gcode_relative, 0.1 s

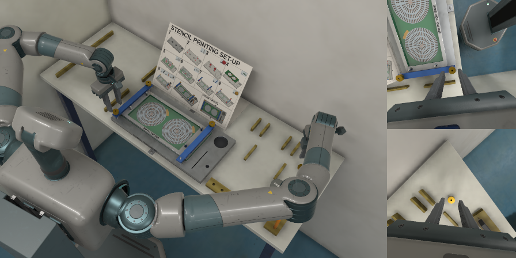R 637 -596 54, 0 0 -100, -86 -51 0, 44. L 499 186 106, 0 0 -100, -98 21 -1, 41. Base. Camera -203 -545 1339, 50 26 -83, 46 -89 0

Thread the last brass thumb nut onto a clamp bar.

G4 P0
